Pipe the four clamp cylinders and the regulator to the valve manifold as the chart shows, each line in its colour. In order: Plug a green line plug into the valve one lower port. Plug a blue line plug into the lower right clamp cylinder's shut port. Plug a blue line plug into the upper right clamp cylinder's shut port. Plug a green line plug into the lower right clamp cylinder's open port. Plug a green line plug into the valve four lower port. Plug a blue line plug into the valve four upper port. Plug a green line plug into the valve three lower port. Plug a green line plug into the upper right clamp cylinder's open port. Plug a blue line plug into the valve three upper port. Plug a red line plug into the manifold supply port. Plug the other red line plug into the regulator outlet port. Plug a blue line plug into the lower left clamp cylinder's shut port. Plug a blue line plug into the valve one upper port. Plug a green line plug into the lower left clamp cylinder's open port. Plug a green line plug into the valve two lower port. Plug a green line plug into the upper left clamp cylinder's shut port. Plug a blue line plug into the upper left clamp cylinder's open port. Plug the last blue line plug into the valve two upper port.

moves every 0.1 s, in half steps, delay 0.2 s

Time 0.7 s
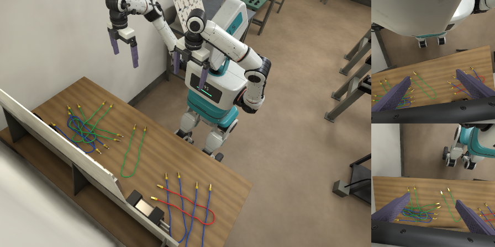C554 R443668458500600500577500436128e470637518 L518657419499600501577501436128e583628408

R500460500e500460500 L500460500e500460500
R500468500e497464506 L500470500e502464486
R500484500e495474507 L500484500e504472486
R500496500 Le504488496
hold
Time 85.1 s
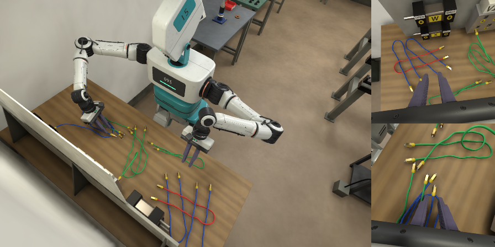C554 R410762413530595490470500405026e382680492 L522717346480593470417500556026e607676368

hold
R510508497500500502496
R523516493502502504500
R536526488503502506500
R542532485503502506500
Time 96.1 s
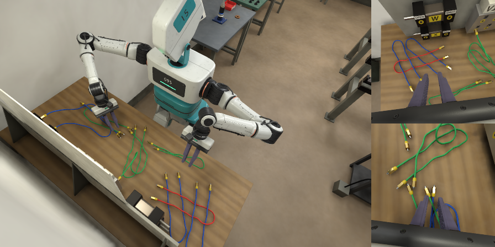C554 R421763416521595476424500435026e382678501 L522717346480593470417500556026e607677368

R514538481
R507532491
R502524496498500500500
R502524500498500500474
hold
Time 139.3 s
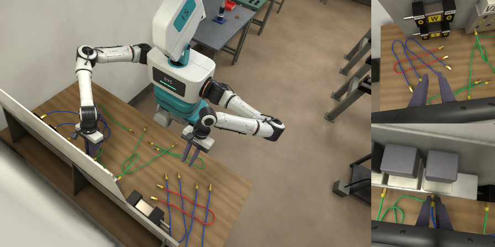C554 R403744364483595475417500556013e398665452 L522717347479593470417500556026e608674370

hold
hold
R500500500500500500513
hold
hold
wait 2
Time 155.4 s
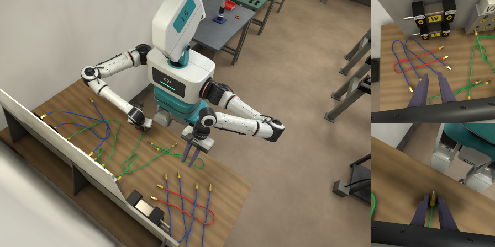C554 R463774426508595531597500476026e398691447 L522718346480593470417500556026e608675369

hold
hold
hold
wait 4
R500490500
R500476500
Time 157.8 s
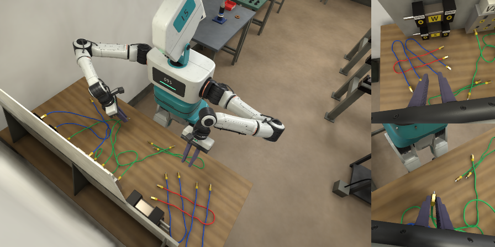C554 R435741419532595505517499401015e383675487 L522718346479593470417500556026e608675369

R435468485500572502500
R433466484500570502500e503486545
R433466484500570500500
R433466484500570500500
R431466484500572502500
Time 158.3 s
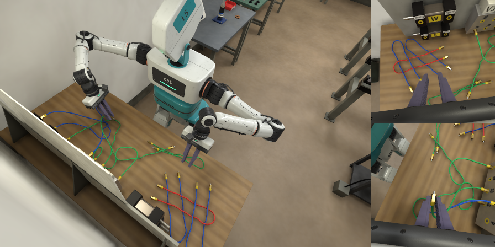C554 R416731415528595483451499413015e383673500 L522718347479593470417500556026e608675369

R431466486502572502500
R431466486500570500500
R429468488500570500500e505482509
R429470490500572502500
R431476490502572502500
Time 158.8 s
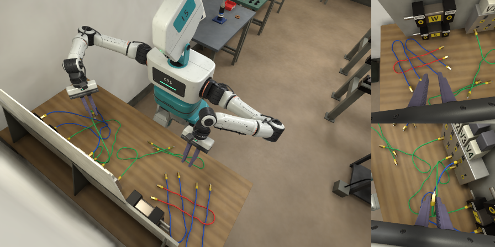C554 R398722411512595470407500464015e384670505 L522718346479593470417500556026e608675369

R431484490502570500500
R431492490500568502500
R434502493500566502500
R446518494500556502500
R457534493500542502500
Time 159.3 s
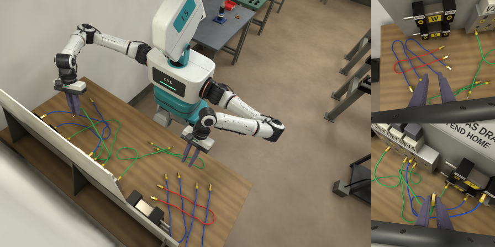C554 R378717408490595470405499530015e384667502 L522718346480593470417500556026e608675369

R469544490500524500500e498504484
R481548488500512500500e498506486
R488538485e498506486
R490526485
R491512489
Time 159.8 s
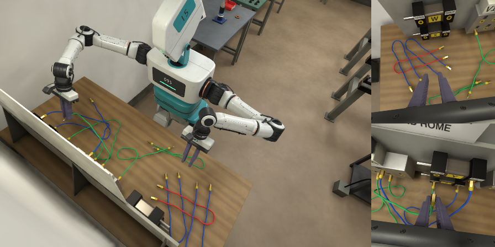C554 R369727405482595474417499555015e384668498 L522717346480593470417500556026e608675369

R495504491
R496500496
hold
R500500500
hold
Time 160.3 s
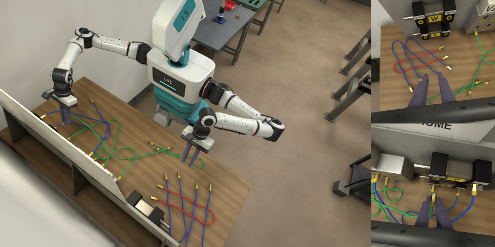C554 R367730403482595474417499555015e383669495 L522718346480593470417500556026e608674369

hold
hold
hold
hold
R495500491500500498500
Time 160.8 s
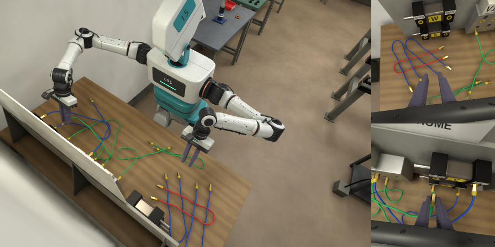C554 R367730402482595474417499555015e383669495 L522718346480593470417500556026e608674369

R490500483502502498500
R483500476502502498500
R479500469502502498500
R481502472500502498500
R485500476
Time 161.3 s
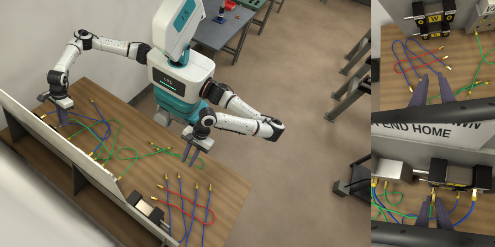C554 R364730397483596475418500557015e384669489 L522718347480593470417500556026e608674369

R486496480
R486496480
R486496480
R486496480
R488496483
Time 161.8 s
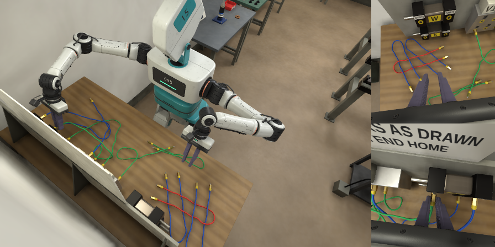C554 R361730393485596477418501557015e385669482 L522717347479593470417500556026e608674369

R491496489
R495498493
R498500500
R500500500
hold
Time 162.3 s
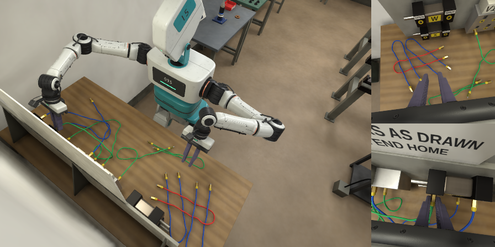C554 R361731393484596476418500557015e384669483 L522717347479593470417500556026e608674369

hold
R500500500500500500511
hold
hold
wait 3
R502496504
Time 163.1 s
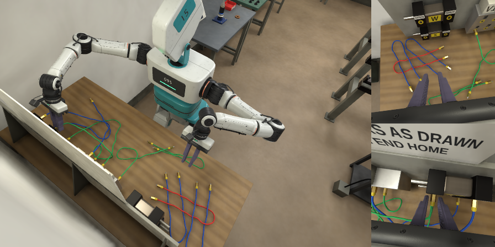C554 R361731393484596475418500557026e384669484 L522718347480593470417500556026e608674369

R507490511
R514480522
R522470535500502500500
R527464547500508500500e501484544
R525464561500520500500e502484553
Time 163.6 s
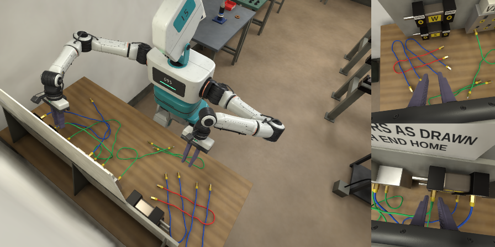C554 R363727396483595475418500557026e384668486 L522718346480593470417500556026e608674369

R520474573500534500500e502492555
R511486580502550500500e502498551
R506500585502562498500e503504545
R504516587502570500500e503506543
R504534589502572500500
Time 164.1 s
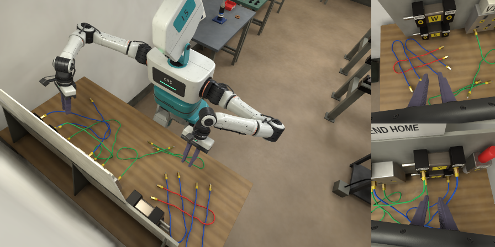C554 R368720415476595481440500580026e384666501 L522718347479593470417500556026e608675369

R502548589502572500500
R502562589502572500500
R506570589502572500500
R508572587502572500500
R508574587502572500500
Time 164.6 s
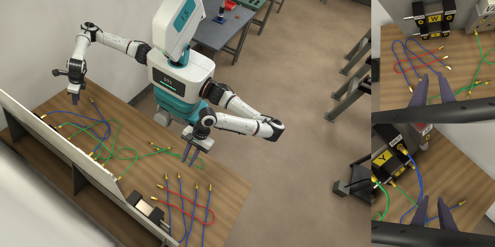C554 R370735442469595503510500599026e385673515 L522718346479593470417500556026e608675369

R508574587500572500500
R508574585500570500500
R508568573502560500500
R507560559502548500500
R505546541502534500500
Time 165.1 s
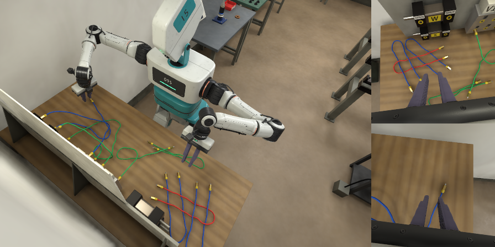C554 R372755465477595522569500573026e387683525 L522717347479593470417500556026e608675369

R503530523500518500500
R501516508500508500500
hold
R500502500
hold
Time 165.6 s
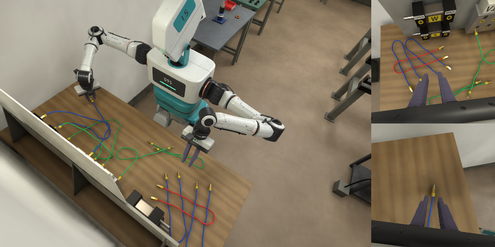C554 R372762471481595526580500559026e388685528 L522718346479593470417500556026e608675369

hold
R495508506
R488518513
R484530520
R483536522
R488536517
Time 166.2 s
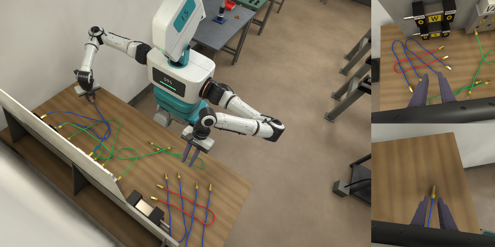C554 R371765473481595526580500560026e389686529 L522718346479593470417500556026e608675369

R493530509
R498522504
R500514500
hold
hold
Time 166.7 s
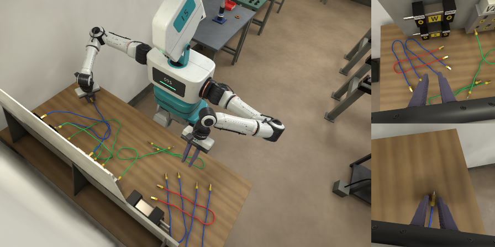C554 R369773476481595526580499560026e389687530 L522718346479593470417500556026e608675369

R500500500500500500474
hold
hold
hold
hold
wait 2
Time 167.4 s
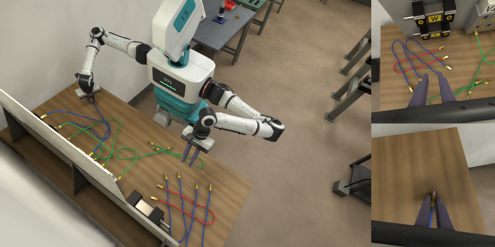C554 R369774476481595526580499560015e389687530 L522718346480593470417500556026e608675369

hold
R500490500
R500478500
R500460500
R502444498
R508434487502494500500
R513432473502486500500
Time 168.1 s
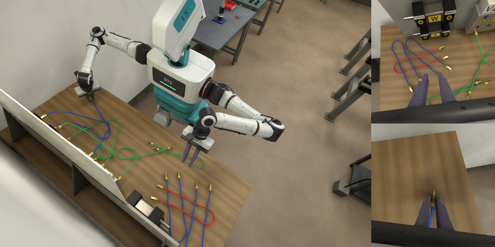C554 R368769476481595526580500560015e390687531 L522718346480593470417500556026e608675369

R522436450500476500500
R532444435500466500500
R539452422502458500500
R544458412500456498500
R545458408500454498500e482458428
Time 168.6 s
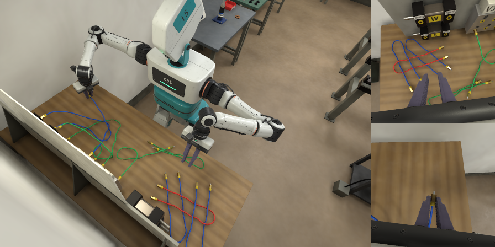C554 R374750464475594521565500576015e386682522 L522718347480593470417500556026e608675369

R544456410498454498500e488458430
R546456411498454500500e494458429
R546458411500454500500
R547458409500454498500
R547456409498454498500
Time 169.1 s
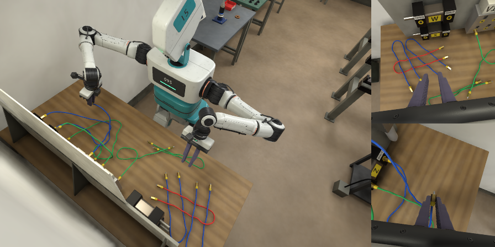C554 R387738439468594509526499597015e383670501 L522718347480593470417500556026e608675369

R546456411498454500500
R546456411498454500500
R547458409498454500500e519468436
R547460409498454498500
R549468409498454498500
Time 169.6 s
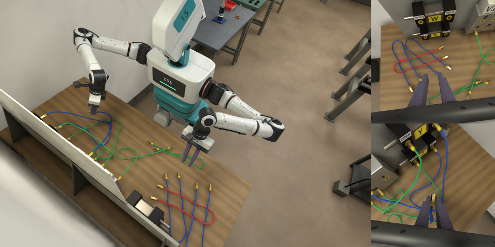C554 R400726414468595495482499598015e387662482 L522717346480593470417500556026e608675369

R548482411500454500500
R548502411498454500500
R548518411498454500500
R548536413498456500500
R546548419498458500500e520524446
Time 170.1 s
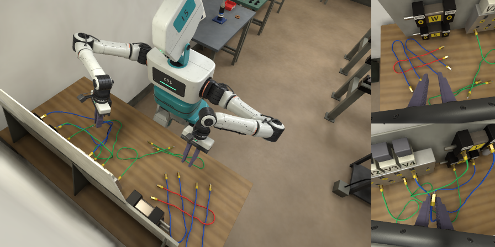C554 R413721392473595484445499584015e392659467 L522718346480593470417500556026e608675369

R534558431498466500500e517526456
R524564448498474500500
R510564463498484500500
R499558474
R492542481498498498500
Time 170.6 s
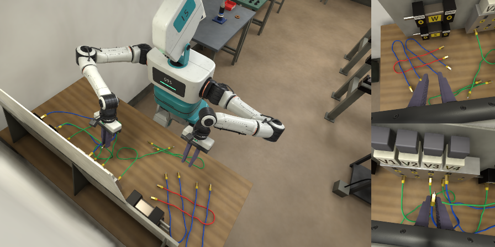C554 R424736371481595475419498558015e398668451 L522718346480593470417500556026e608675369

R487526486
R489512489
R495504493
R498502496
hold
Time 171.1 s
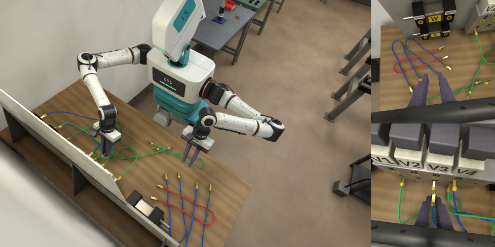C554 R422744366482595474418500557015e399672449 L522718347480593470417500556026e608675369

R500500500
hold
hold
hold
hold
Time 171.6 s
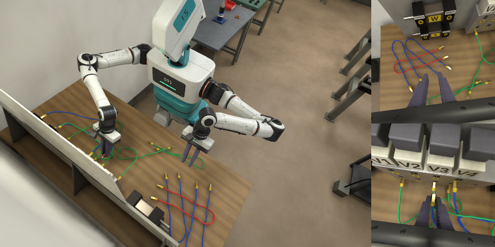C554 R422744366482595474418500557015e399672449 L522718346480593470417500556026e608675369

hold
hold
hold
hold
R495500491
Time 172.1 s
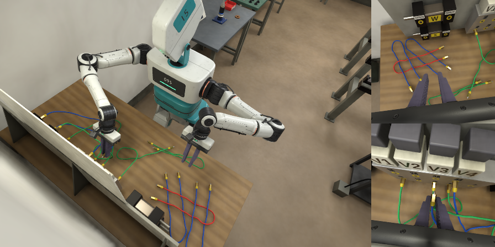C554 R422744366482595474418500557015e399672449 L522718346480593470417500556026e608675369

R490500483502500498500
R485502476504498496500
R481502472504498496500
R481500472
R485498476
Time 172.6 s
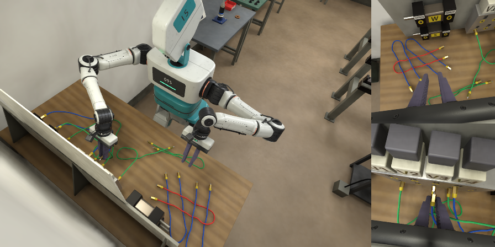C554 R419744361484596477417500556015e401674446 L522718346480593470417500556026e608675369

R486496480500500500500
R486496480
R486496480
R484496478
hold
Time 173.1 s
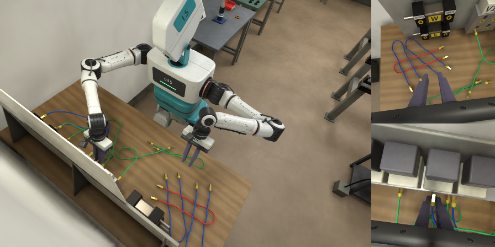C554 R416744357485597479417499556015e403675443 L522717347479593470417500556026e608675369

hold
R495498493
R498500500
R500500500
hold
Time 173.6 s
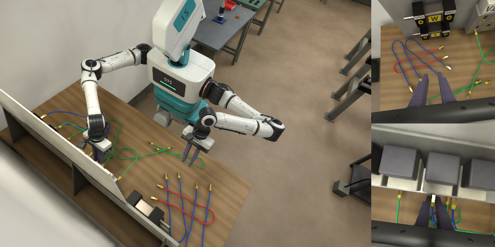C554 R415744356485596478417499556015e404675442 L522717347479593470417500556026e608675369

hold
R500500500500500500511 L494508497500508498500
R500498500 L489516495500518498500
R503494506 L479528490502530500500
R509486513 L472538485502544500500
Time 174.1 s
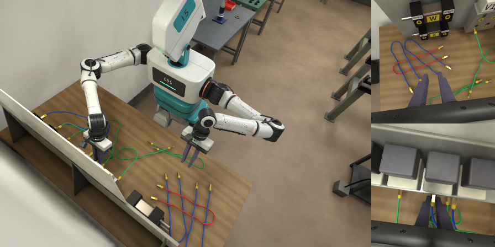C554 R415744356485596477417500556015e403675443 L521719346479593471420500559026e608675369

R517476526 L466548482500556498500
R522468537 L460556479500564498500
R518458550500500500500 L458560479500568500500
R513452564500500500500 L458560479500570500500
R500452574500500500500e469466561 L460560481500570500500e461502473
